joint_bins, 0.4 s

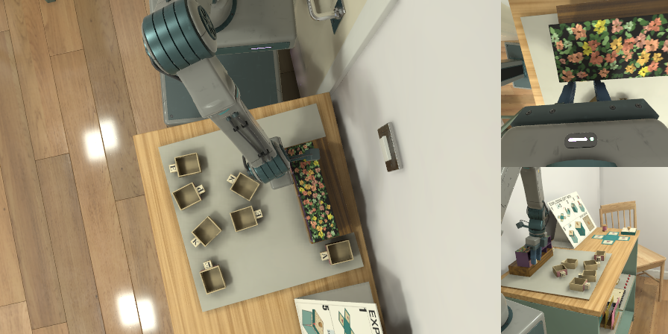R joints 7 32 28 120 -8 31 103, 466 153 881, -4 16 -99, 98 19 -1, 34. Torso joints 514. Camera 559 80 2214, -7 0 -100, 9 100 -1

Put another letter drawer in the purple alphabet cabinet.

169 123 156 110 125 172 44 78 128
